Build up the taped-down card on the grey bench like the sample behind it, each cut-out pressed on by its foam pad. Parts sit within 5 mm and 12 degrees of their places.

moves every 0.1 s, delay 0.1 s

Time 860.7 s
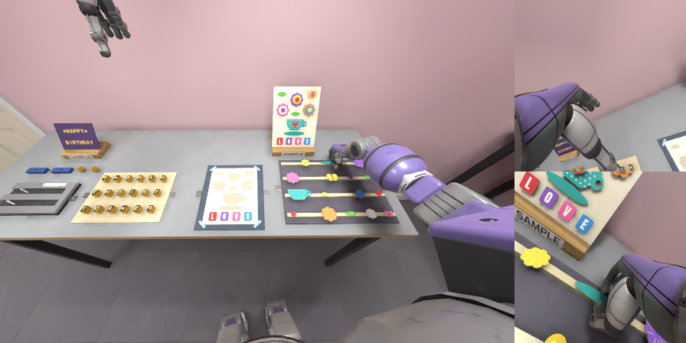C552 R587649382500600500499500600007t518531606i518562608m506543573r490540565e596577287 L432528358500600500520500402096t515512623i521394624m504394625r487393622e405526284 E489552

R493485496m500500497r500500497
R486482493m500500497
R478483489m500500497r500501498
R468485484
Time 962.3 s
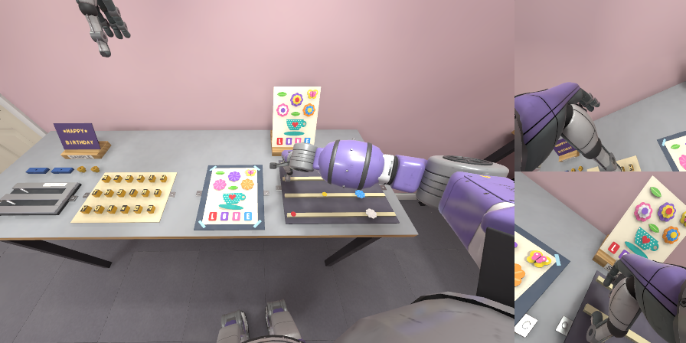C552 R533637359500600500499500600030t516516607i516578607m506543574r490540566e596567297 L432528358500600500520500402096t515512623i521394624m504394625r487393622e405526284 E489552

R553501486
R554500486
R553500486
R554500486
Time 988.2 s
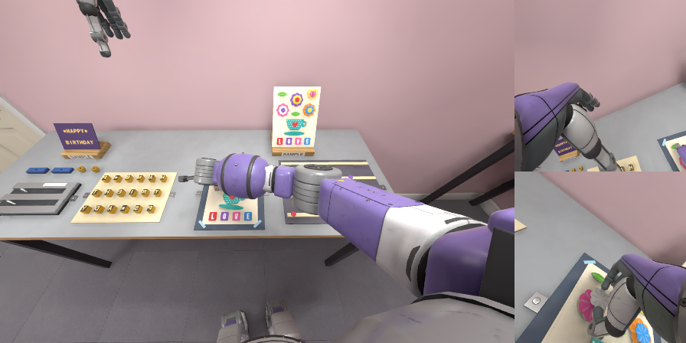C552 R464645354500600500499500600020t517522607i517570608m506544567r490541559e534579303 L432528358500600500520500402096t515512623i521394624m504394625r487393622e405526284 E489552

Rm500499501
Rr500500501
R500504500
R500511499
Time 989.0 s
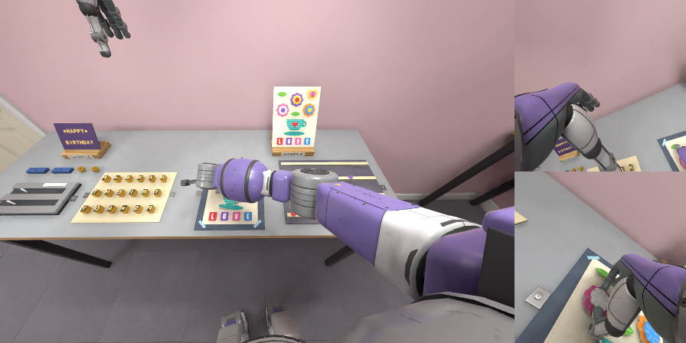C552 R464650354500600500499500600019t517522606i517570608m506543567r490541560e532581302 L432529358500600500520500402096t515512623i521394624m504394625r487393622e405526284 E489552

R501504500
R501504500
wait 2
Ri500497500
Rt500501500i500499500
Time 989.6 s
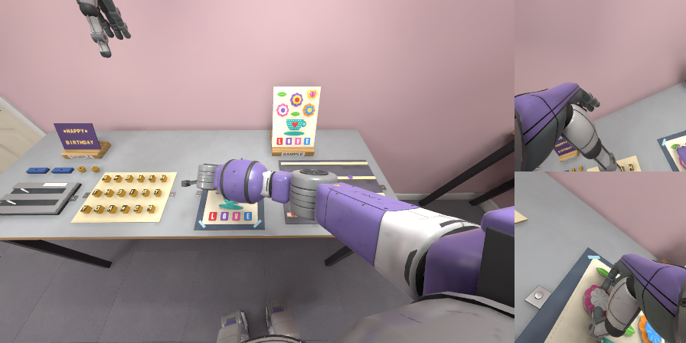C552 R464651354500600501499499600020t517522606i517570607m506543567r490541560e532581302 L432529358500600500520500402096t515512623i521394624m504394625r487393622e404526284 E489552

Rt500499500i500501500
Rt500498500
Rt500497500i500502500
R500502500t499497500i499503500
Rt499496501i499505501
Rt499496501i499505501
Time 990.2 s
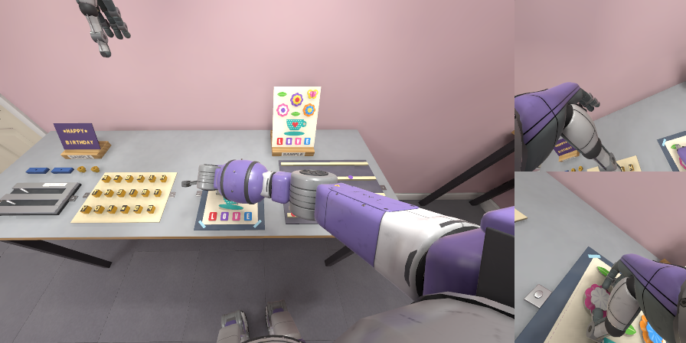C552 R464651354500600500499500600023t517519606i517571607m506543567r490541560e532581301 L432528358500600500520500402096t515512623i521394624m504394625r487393622e405526284 E489552

Rt499496501i499504501
Rt500496500i500503500
R500501499
R501495499i500501500
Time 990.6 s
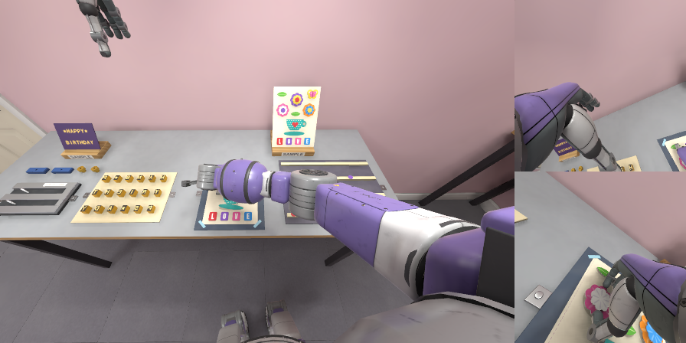C552 R464651354500600500499500600028t516517607i516576607m506543567r490541560e532581301 L432528358500600500520500402096t515512623i521394624m504394625r487393622e405526284 E489552

R501489499i500499500e506495506
R500490501t501501499i500499500m500500502r500500501
Rt500502499m500500504r500499503
Rt500502499m500500505r500499504
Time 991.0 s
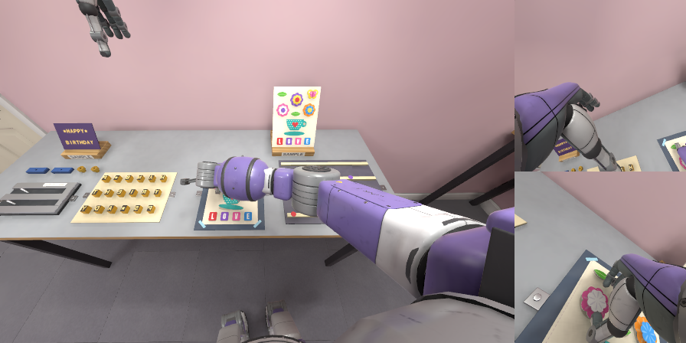C552 R464648354500600500499500600030t516515607i516576607m506543568r490541560e533580303 L432528358500600500520500402096t515512623i521394624m504394625r487393622e405526284 E489552

Rm500500504r500499504
R501498500t500502500i500497500m500500503r500500503
R505492499t500505500i500495500
R511485498t501505500
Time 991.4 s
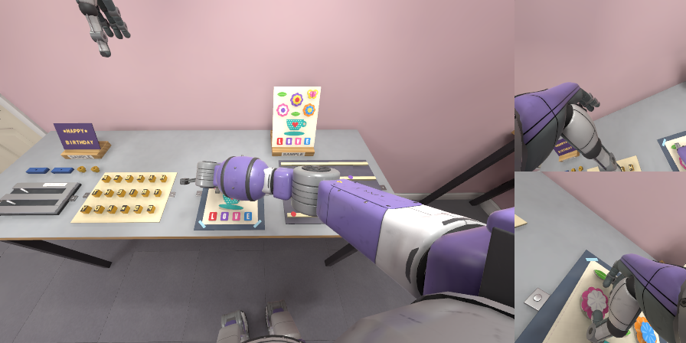C552 R464648354500600500499500600027t516517606i516575607m506543573r490540565e533580303 L432528358500600500520500402096t515512623i521394624m504394625r487393622e405526284 E489552

R520482498i501496500
R529482497i500497500
R540486495t500501500
R548489494t499498500e552496503
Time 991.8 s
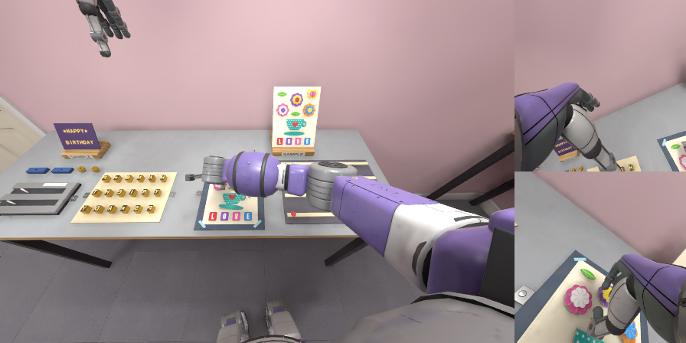C552 R472641353500600500499500600019t517522606i517570607m506543574r490540566e544579305 L432528358500600500520500402096t515512623i521394624m504394625r487393622e405526284 E489552

R552492494t500502499i501496499m500500499r500500499e554494500
R551495494t500500499i500499500m500500501r500499500e551494495
R551498493t500504499i500497499m500500499r500500499e549494491
R552500493t500501501i499502501m500500501r500500501e549492489
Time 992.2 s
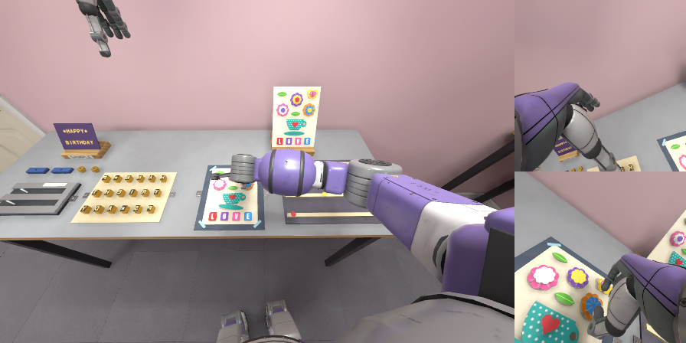C552 R490637351500600501499499600018t517523606i517567607m506543574r490540565e565578305 L432528358500600500520500402096t515512623i521394624m504394625r487393622e404526284 E489552

R550501493e546490487
R551501494e545487484
R551500494i500501500e544485482
R551500494e542483480
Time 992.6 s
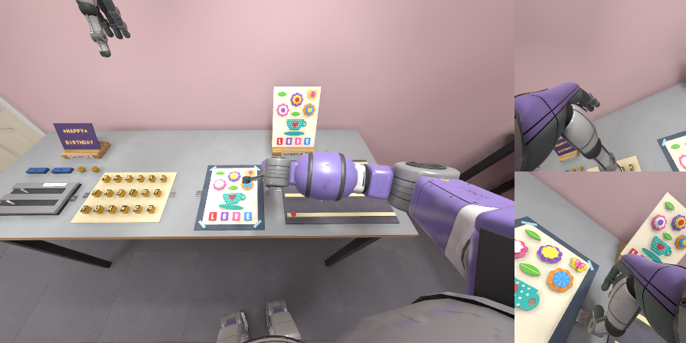C552 R514637347500600501499499600017t517525607i517569608m506543574r490540566e586573299 L432528358500600500520500402096t515512623i521394624m504394625r487393622e405526284 E489552

R551501493e540482479
R551500494e537479478
R551502493
R551502494
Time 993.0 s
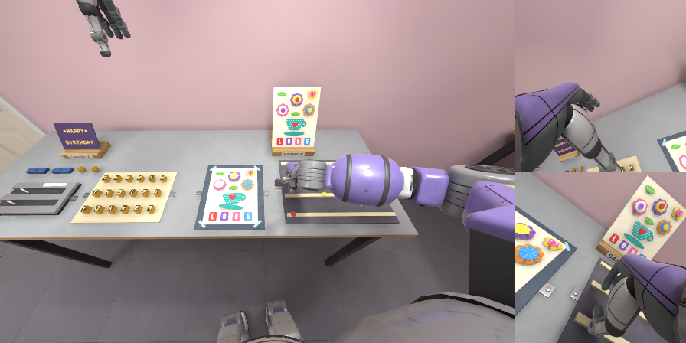C552 R533637345500600500499500600017t517524607i517569608m506543574r490540566e603566291 L432528358500600500520500402096t515512623i521394624m504394625r487393622e405526284 E489552

R552505494
R550508494
R544509494
R534510495
